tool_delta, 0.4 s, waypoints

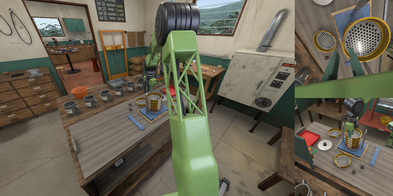R 20 474 833, 0 100 0, 65 0 -76, 28. Base. Head -10 33. Camera 681, 0 54 84, 100 0 0

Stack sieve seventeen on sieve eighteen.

R501499534500500500500 B500500500
